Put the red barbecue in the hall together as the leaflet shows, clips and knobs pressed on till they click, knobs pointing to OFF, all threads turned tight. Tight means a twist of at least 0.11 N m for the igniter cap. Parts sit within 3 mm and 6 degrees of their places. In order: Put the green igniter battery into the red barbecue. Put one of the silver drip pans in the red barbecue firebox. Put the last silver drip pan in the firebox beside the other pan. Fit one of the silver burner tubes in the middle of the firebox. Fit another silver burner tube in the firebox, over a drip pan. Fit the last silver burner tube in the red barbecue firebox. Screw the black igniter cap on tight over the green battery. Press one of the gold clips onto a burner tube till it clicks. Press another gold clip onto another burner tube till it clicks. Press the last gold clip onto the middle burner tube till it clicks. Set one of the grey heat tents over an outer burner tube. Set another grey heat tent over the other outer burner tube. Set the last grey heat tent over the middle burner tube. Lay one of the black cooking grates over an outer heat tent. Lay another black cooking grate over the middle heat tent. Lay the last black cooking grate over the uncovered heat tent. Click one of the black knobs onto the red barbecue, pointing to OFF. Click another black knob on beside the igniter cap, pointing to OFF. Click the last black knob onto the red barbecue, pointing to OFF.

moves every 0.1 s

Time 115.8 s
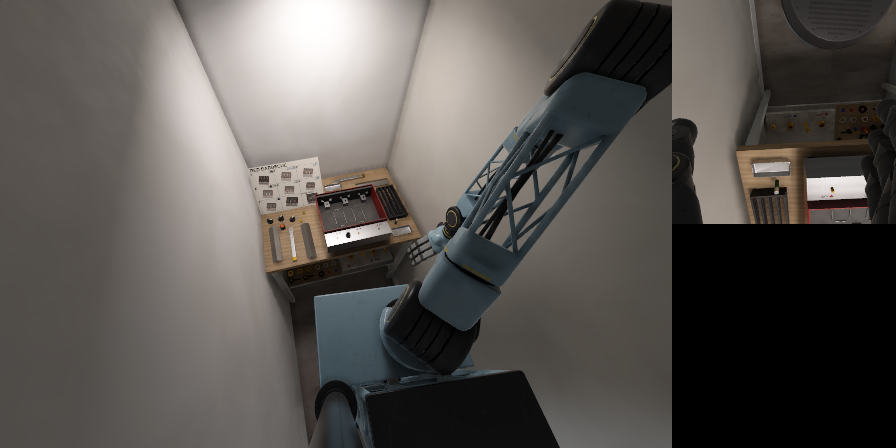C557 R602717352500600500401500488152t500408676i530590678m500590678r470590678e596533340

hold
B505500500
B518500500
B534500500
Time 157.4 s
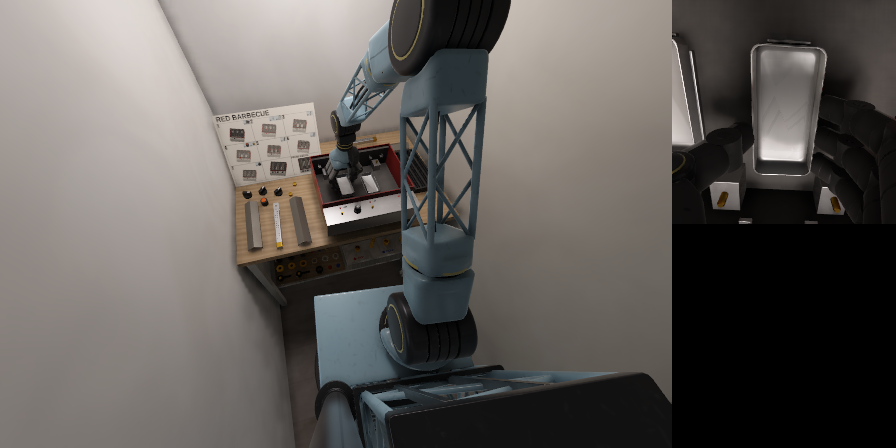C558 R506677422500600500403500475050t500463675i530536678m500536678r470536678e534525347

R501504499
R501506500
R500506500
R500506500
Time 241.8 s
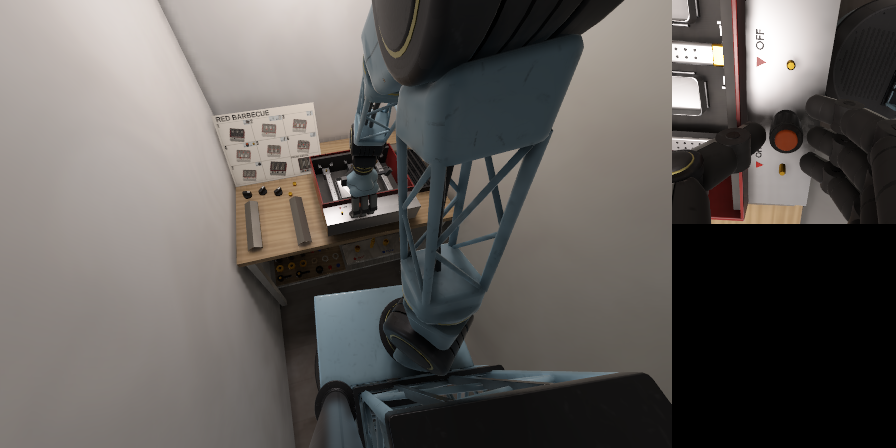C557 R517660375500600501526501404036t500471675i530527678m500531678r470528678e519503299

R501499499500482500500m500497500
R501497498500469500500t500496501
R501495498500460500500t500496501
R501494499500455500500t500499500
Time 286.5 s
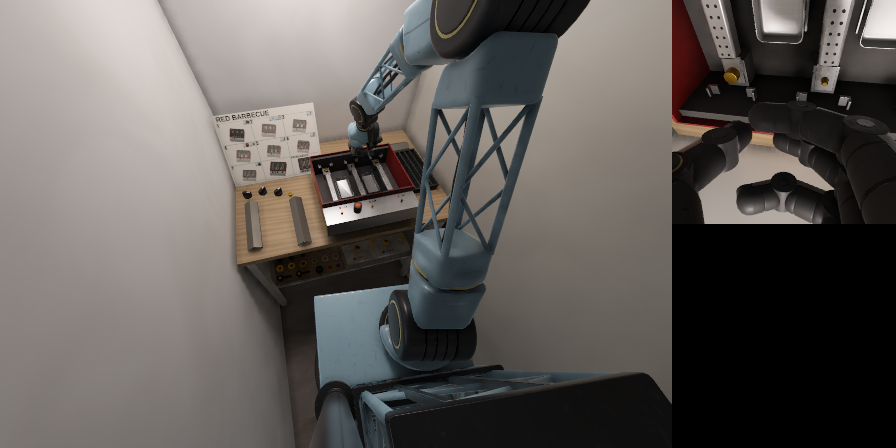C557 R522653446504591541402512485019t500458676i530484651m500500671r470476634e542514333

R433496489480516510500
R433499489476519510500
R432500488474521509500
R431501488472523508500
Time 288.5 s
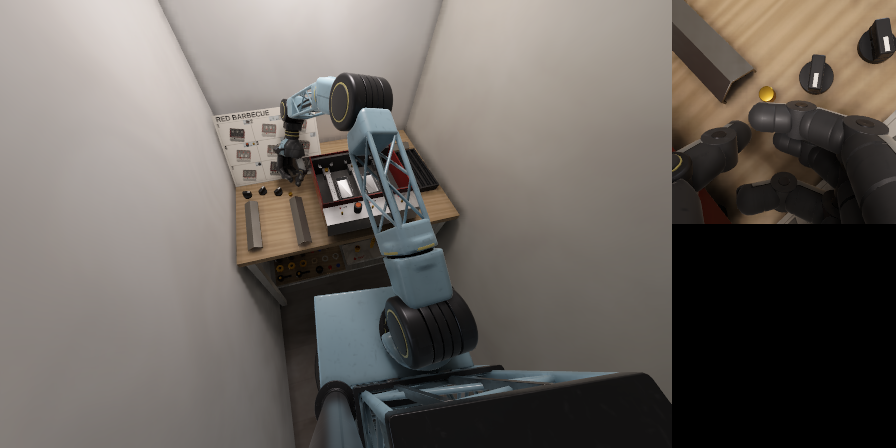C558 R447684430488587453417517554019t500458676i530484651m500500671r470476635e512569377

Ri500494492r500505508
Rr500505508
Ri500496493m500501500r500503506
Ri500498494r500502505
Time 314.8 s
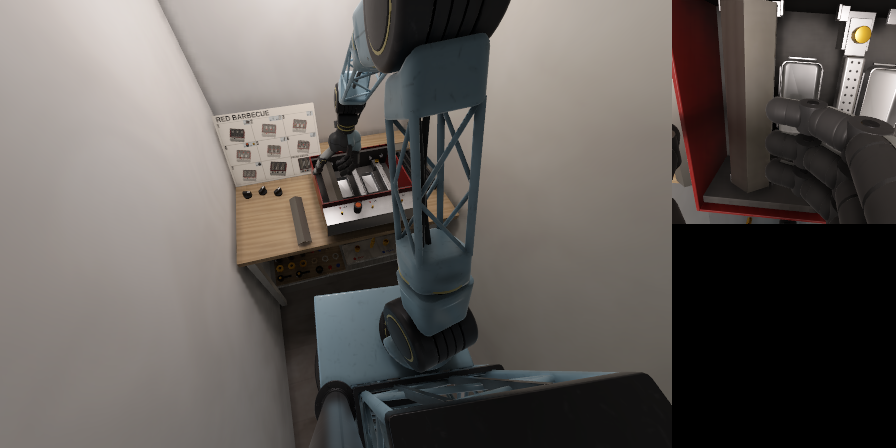C557 R504654419494600500596506528077t500394666i530494666m500494666r470494665e522514330

R534488547499480500500t500514507
R538496552499474500500t500519509
R538499553499470500500t500517507
R539500554499468500500t500511504
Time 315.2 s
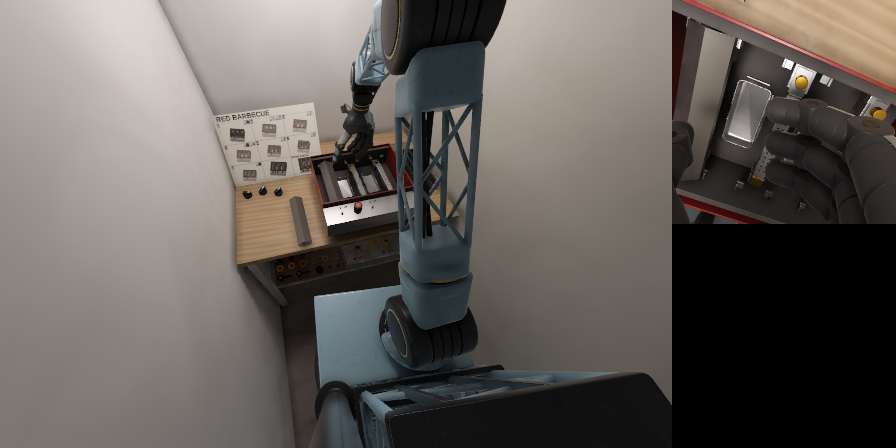C557 R517651436495600497584506554064t500406672i530494666m500494666r470494665e529522343

R539500554500465500500
R538501553500464500500
R538501553500464500500
R538501553499464500500
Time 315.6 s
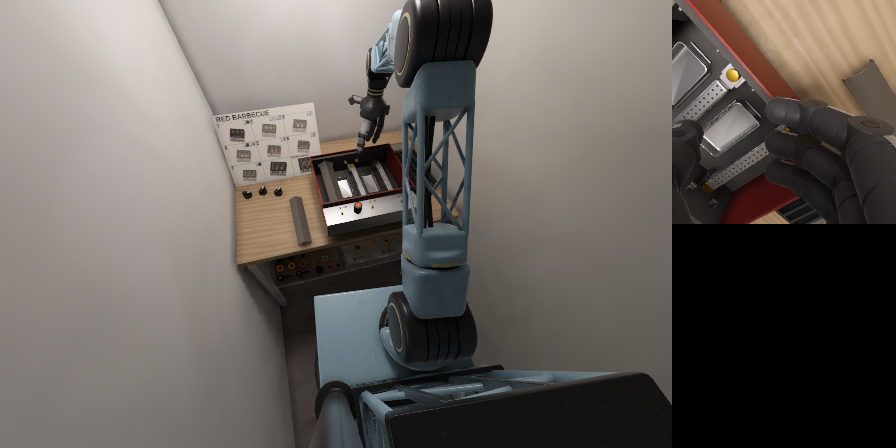C558 R535651461498600493542507591057t500414675i530494666m500494666r470494665e539536359

R537501551499466500500
R535503549499469501500
R531508544499475501500
R527513538499480501500
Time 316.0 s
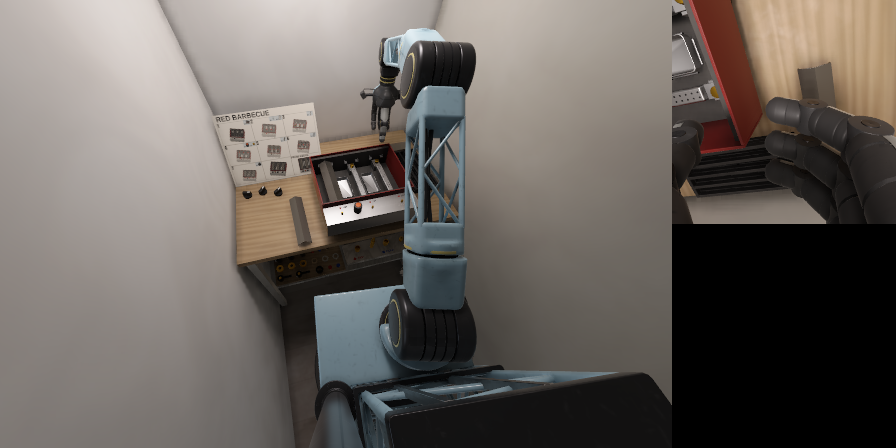C558 R550652481500600490499510600056t500414675i530494666m500494666r470494665e549556375

R523518534500483500500
R520530530500486500500
R516545525500489500500
R509555515500493500500
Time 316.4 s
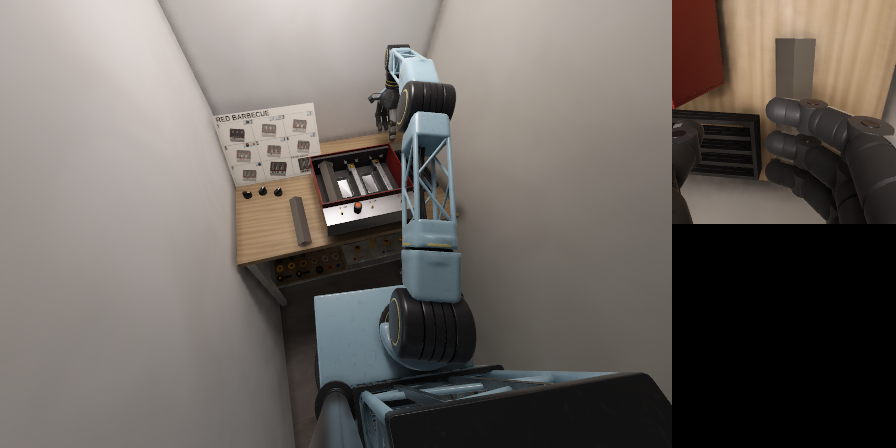C557 R559664493502599489478511597056t500414675i530494666m500494666r470494665e553580386

R503555506
R499545500
R498534500
R498518500
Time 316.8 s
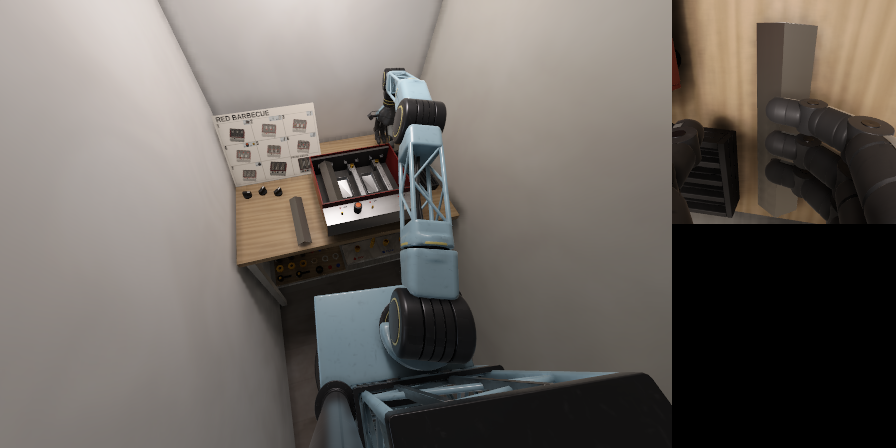C558 R560683494502599489475511596056t500414675i530494666m500494666r470494665e554590389

R499506500
hold
hold
hold
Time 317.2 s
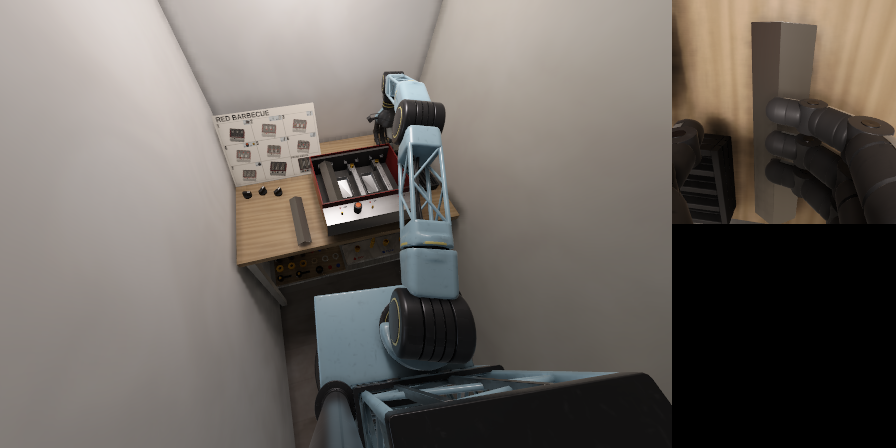C558 R559684495502599490476511596056t500414675i530494666m500494666r470494665e553590389

B507500500
B519500500
B529500500
B527500499
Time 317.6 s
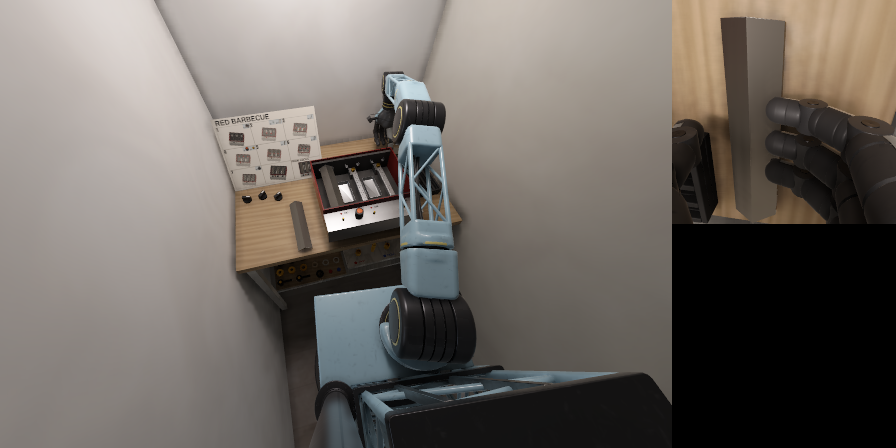C558 R559685494502599490476511596056t500414675i530494666m500494666r470494665e554589387

hold
hold
hold
hold
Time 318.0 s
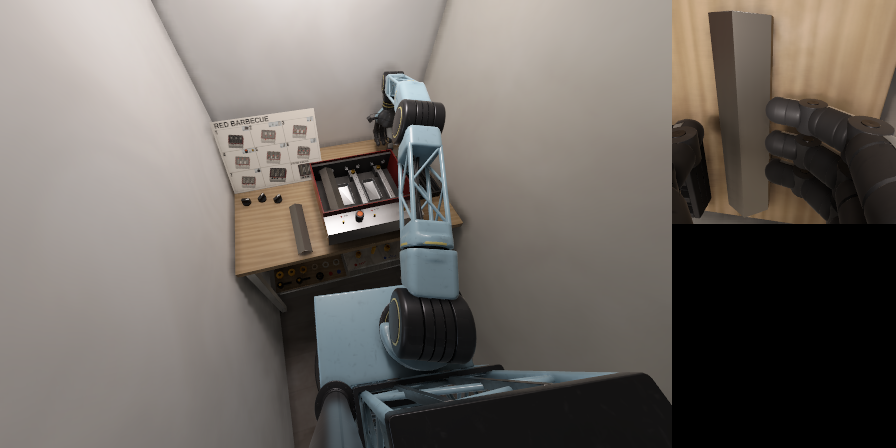C557 R559684495502599490476510596056t500414675i530494666m500494666r470494665e553590389

hold
hold
hold
hold
Rt500499501i500498498m500498498r500498498
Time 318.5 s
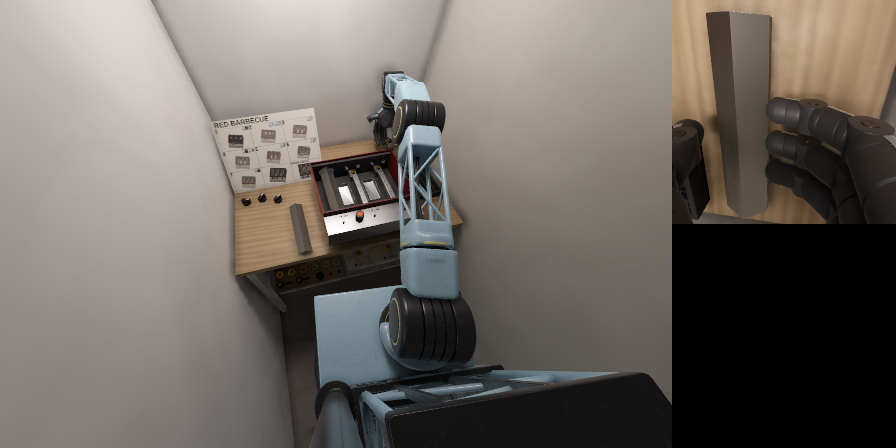C558 R559684495502599490476511596056t500414675i530494665m500494665r470494665e553590389

hold
Rt500498501m500499498
Rt500496500
Rt500495499
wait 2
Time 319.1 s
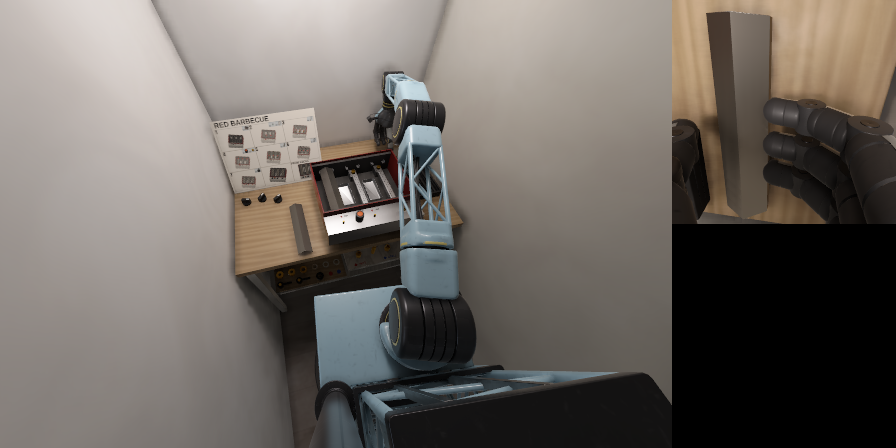C558 R559684495502599490476511596061t500408675i530493664m500493663r470493663e553590389

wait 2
R500506500t500499500
R500513500
R500517500
R500516500
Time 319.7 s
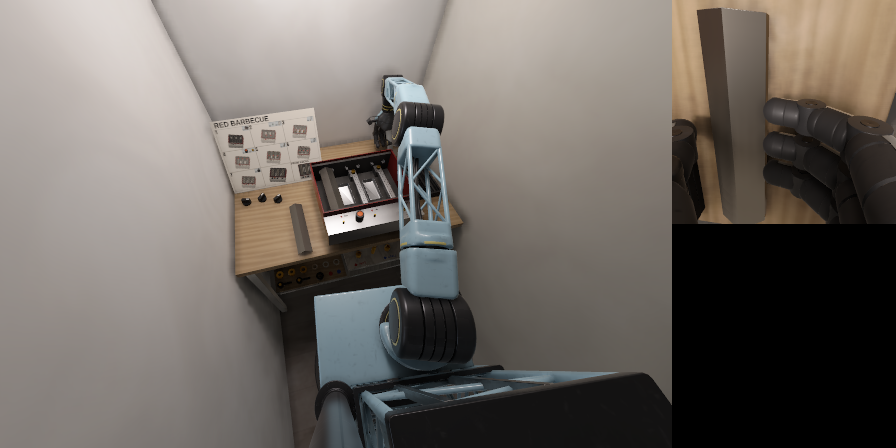C558 R559689495502599490476511596062t500407675i530493664m500493663r470493663e553592390

R500513499
R500509499
R501504497
R502501495
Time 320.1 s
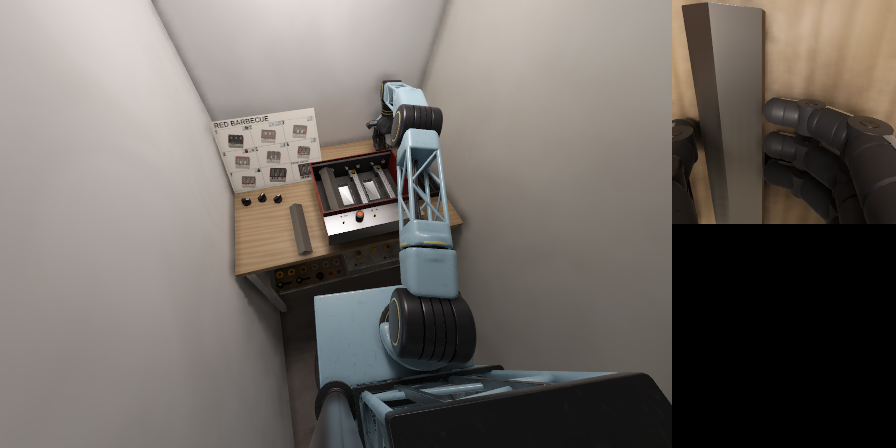C558 R559693494502599490476511596062t500407675i530493664m500493663r470493663e554593390

R502499492
R502499490
R503500490
R503500491
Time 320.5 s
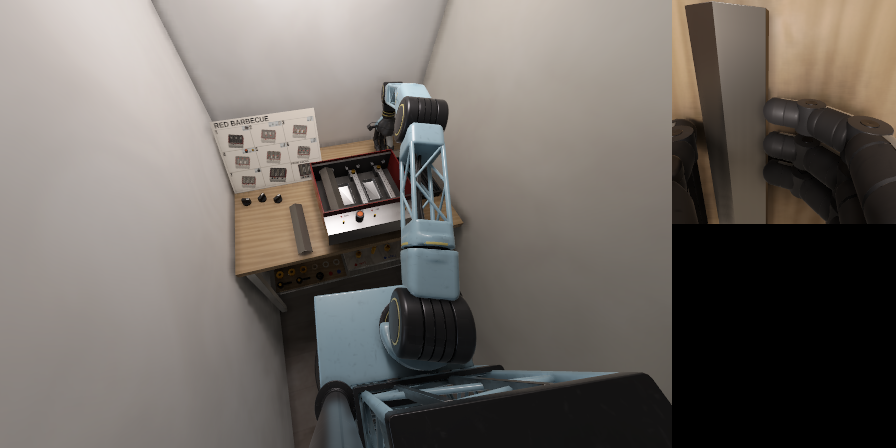C557 R560693491502599490476510596062t500407675i530493664m500493663r470493663e554587388

R502500492
R501499494
R501501498498500500500r500500501
R500504502496500499500
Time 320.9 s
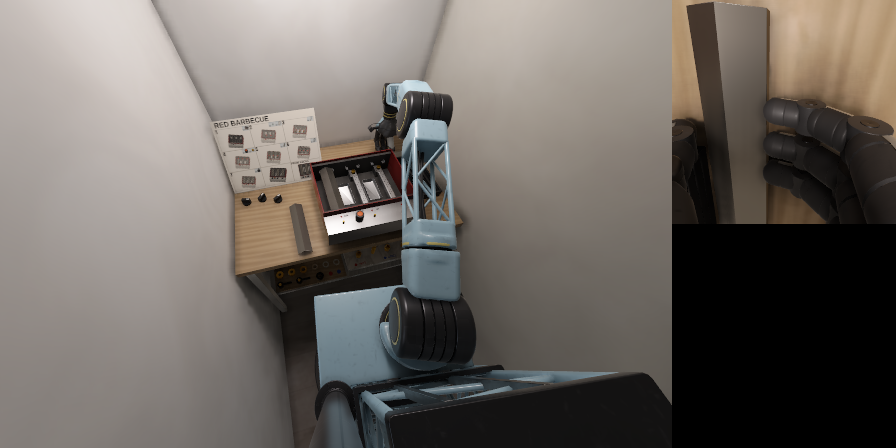C557 R561692489502599489476511596062t500407675i530493664m500493663r470493664e555584388

R499506503494500499500
R499505502494500499500r500499500
R500503500r500500499
hold
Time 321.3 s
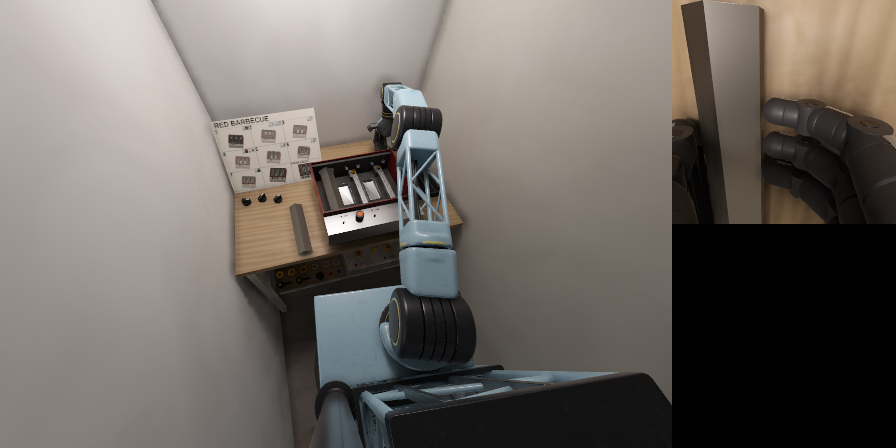C558 R561694489504598482476518595062t500407675i530492663m500492663r470491663e553595390

Rr500502500
Ri500501500m500500501r500502501
Rt500503499
Ri500497496m500496496r500496496
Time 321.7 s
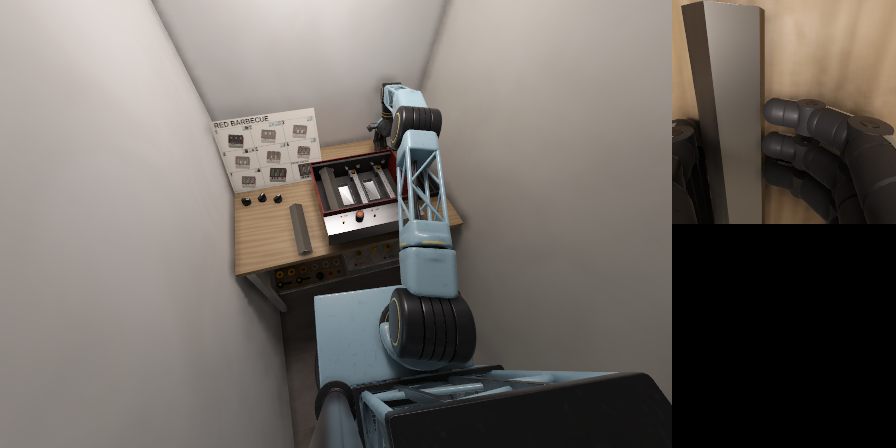C557 R561694489504598482476518595060t500408675i530492663m500492663r470492663e553595390

Rt500505500m500495495r500495495
Rt500509501r500494495
Rt500511501m500499498r500498498
Rt500511501
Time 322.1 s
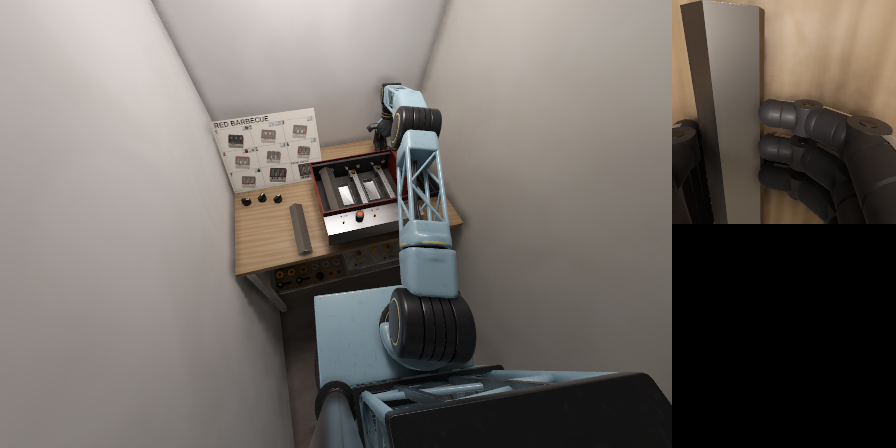C557 R561695489504598482476518595051t500414674i530489659m500489659r470489659e553595390

Rt500513501m500500499r500499500
Rt500517502r500499500
Rt500522503i500499500m500499500
Rt500526504i500497500m500497500r500497500
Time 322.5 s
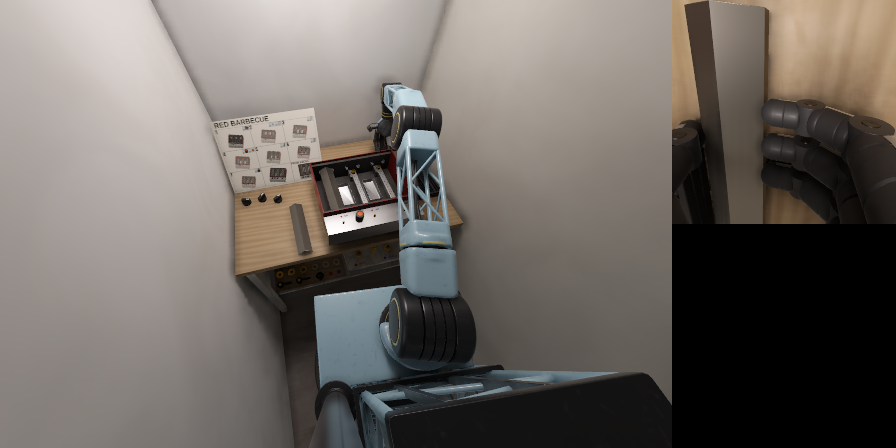C557 R561694489504598482476518595050t500418674i530492661m500492661r470491661e553594390

Ri500495499m500495499r500495499
hold
hold
R500492500
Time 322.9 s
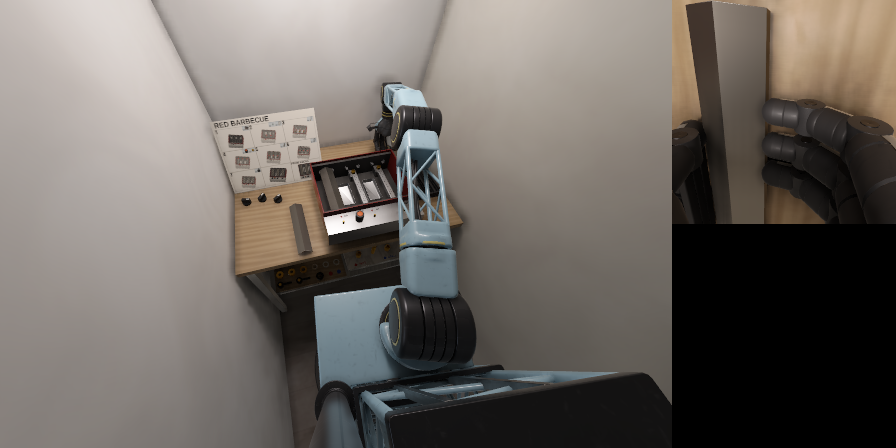C557 R561694489504598482476518595050t500419674i530492663m500492662r470492663e553594390

R500478500
R500458501
R500443500
R500436499500499499500
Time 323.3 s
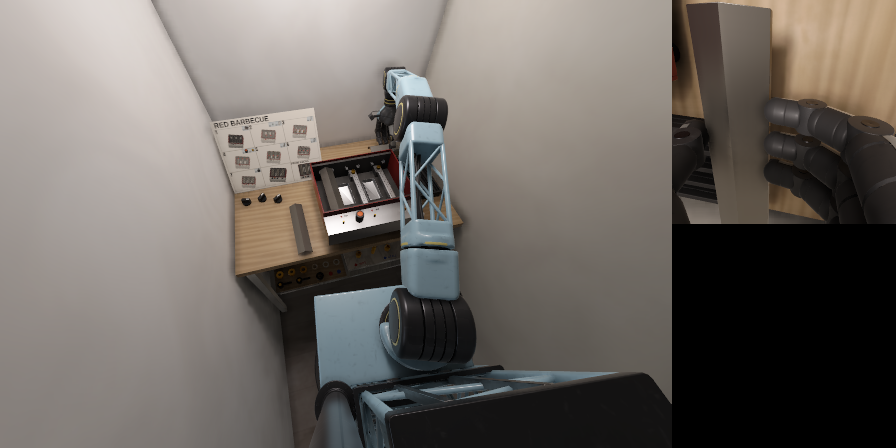C558 R561676489504598483476518595049t500421675i530493664m500493664r470493664e553587388

R500436497500498500500
R497452488500494500500
R495471479500490501500
R493483472500488501500e503452478
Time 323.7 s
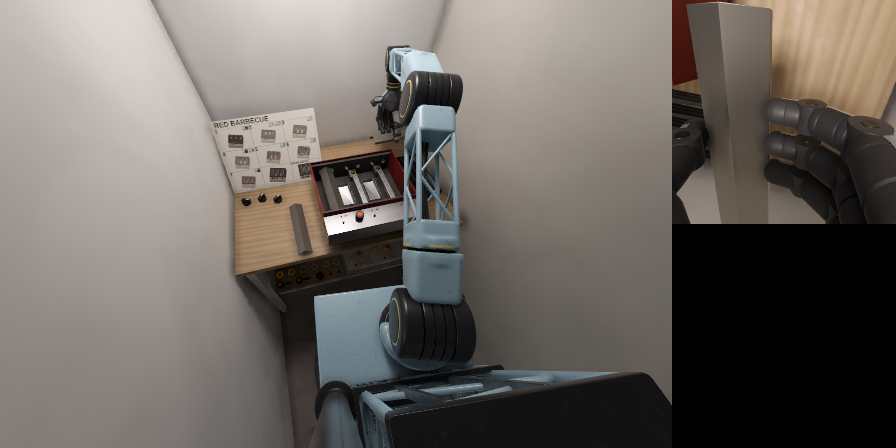C558 R559659483505599484466516592049t500421675i530493664m500493664r470493665e553570382

R493485470500487501500e505453475
R492490465501482501500e504452472
R489495460501477501500e502451468
R488498456501474501500
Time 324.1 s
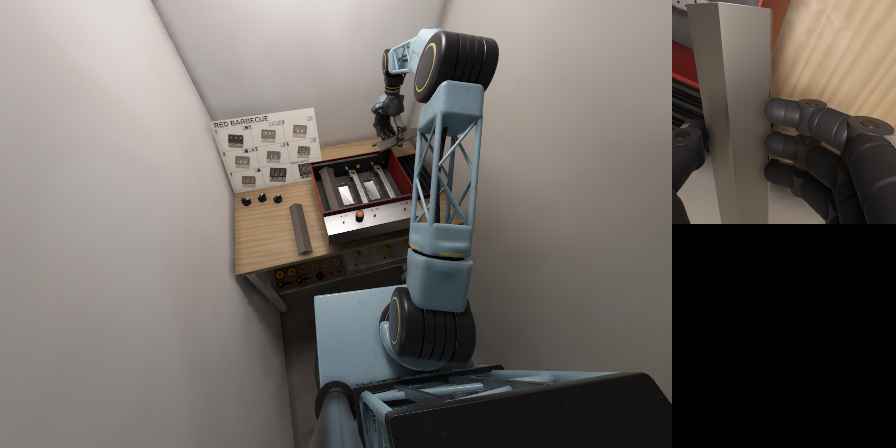C558 R555656468508599488441514580049t500421675i530493664m500493664r470493665e555550370

R489498452501470500500
R488499447501466500500
R485498442501461500500
R484498438500458499500
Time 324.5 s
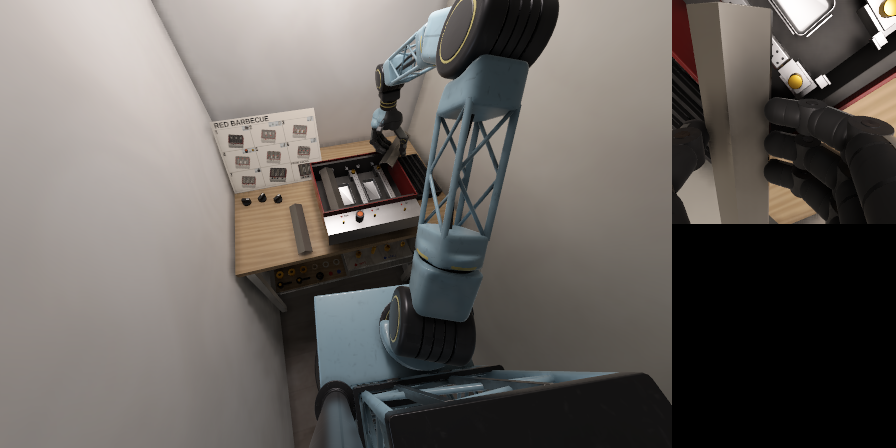C558 R550656446512599496409513541049t500421675i530493664m500493664r470493665e555530353

R484498435499457497500
R483498433499459497500
R484499436498465497500
R487500441498473497500
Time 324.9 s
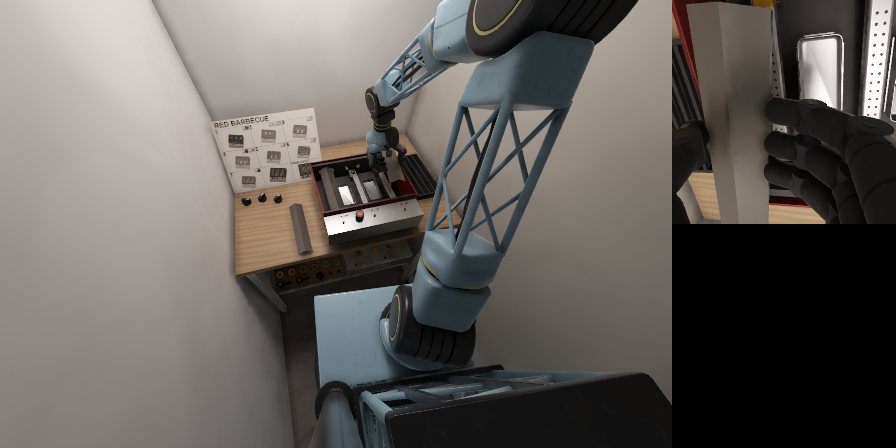C557 R544656423516599503402517492049t500421675i530493664m500493664r470493665e554515334

R490507458498483497500
R495514479499492499500
R499515495
hold
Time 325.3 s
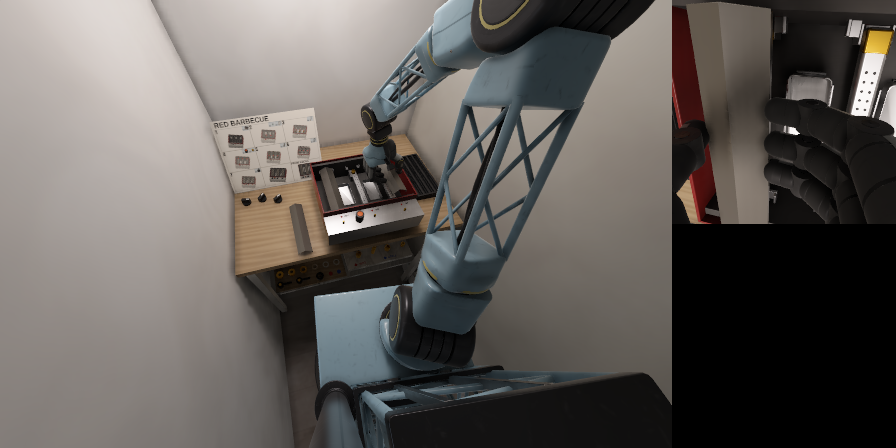C558 R542661411518598505405519475049t500421675i530493664m500493664r470493665e553512328

hold
R499499500
hold
R501500500500500502500
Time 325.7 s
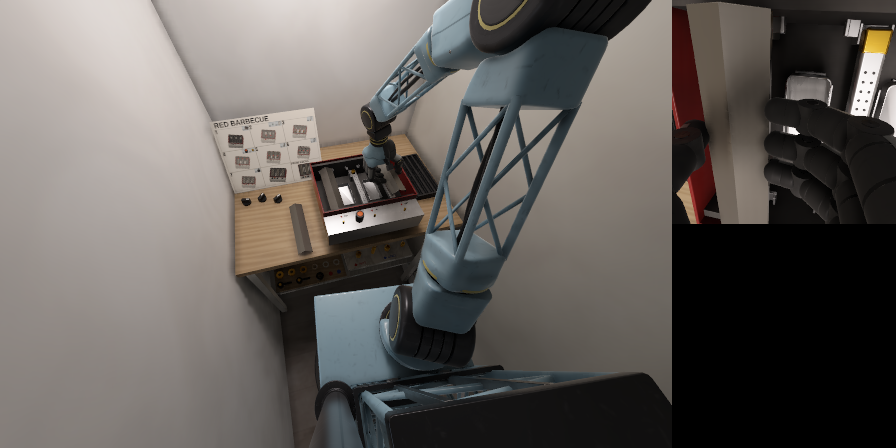C558 R542661412518598505405518476049t500421675i530493664m500493664r470493665e553512329

R502500500500500505500
R504500501499501508500
R504501501499501509500
R503501501499500507500
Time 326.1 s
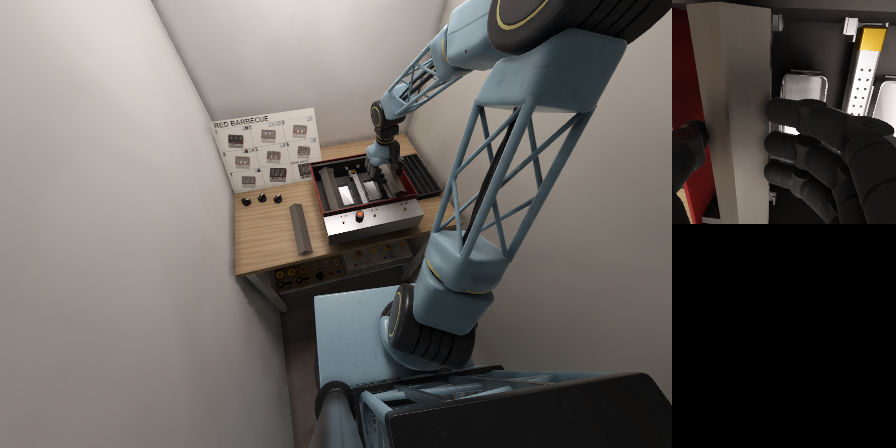C558 R543662412508600504403509476049t500421675i530493664m500493664r470493665e558513329

R502503500500500504500
R500505500
R500506500
R500505500
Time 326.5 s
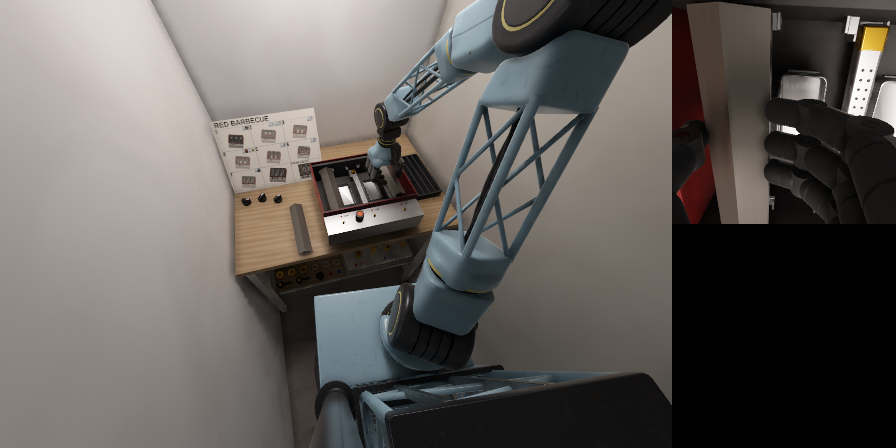C558 R543664412505600504403505476049t500421675i530493664m500493664r470493665e560514330

R500505499
R500505499
R500505500
R500505500
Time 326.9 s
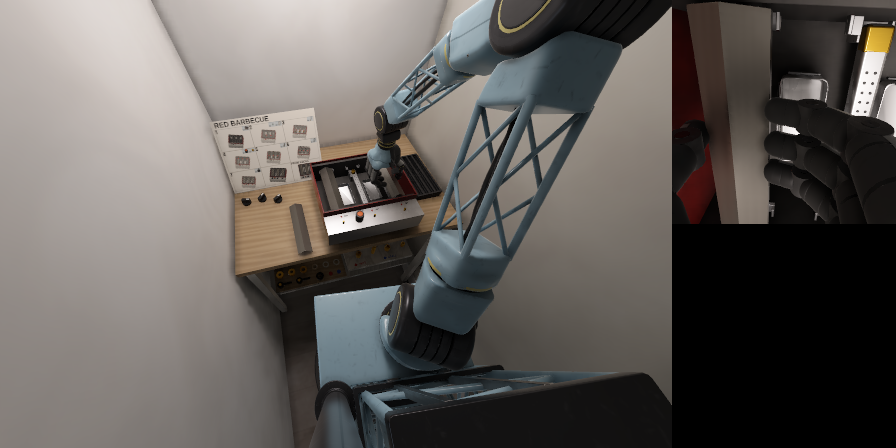C558 R543666412505600503403505476049t500421675i530493664m500493664r470493665e561515331

R500506500
R500505500
R500505500
R500505500
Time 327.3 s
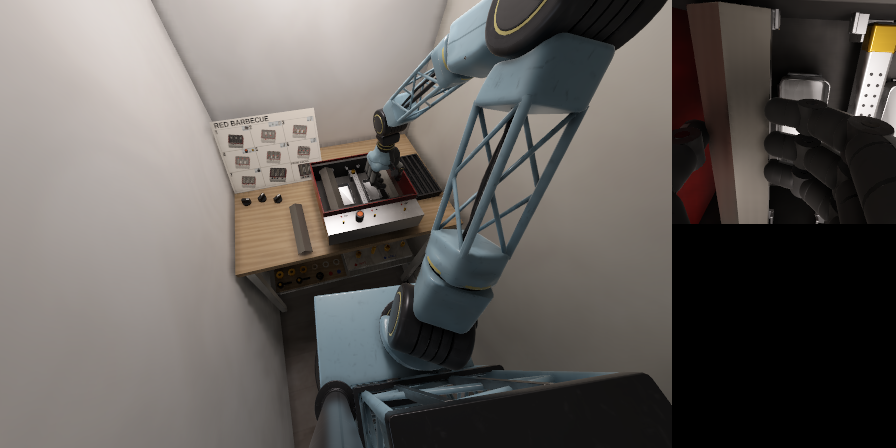C558 R543669412505600503403505476049t500421675i530493664m500493664r470493665e561516333

R500505499
R500505500
R500505500
R500504500
